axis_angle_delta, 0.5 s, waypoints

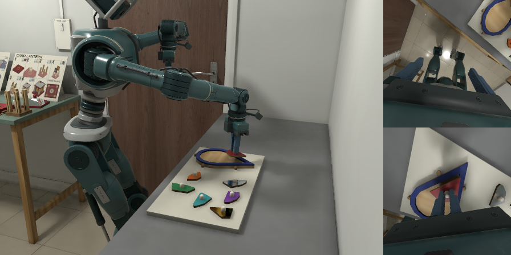R 539 -198 78, -1 1 -100, 32 -95 -1, 13. L 283 58 301, 0 0 -100, 0 -100 0, 110. Base. Camera 319 -1470 607, 4 94 -33, 100 -4 2

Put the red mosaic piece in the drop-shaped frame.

right position: 0.0 0.1 -0.8; rotation: -0.39 -0.52 -0.76 0.8; gripper: 0.0
left position: 0.0 0.0 0.0
base: 0.0 0.0 0.0
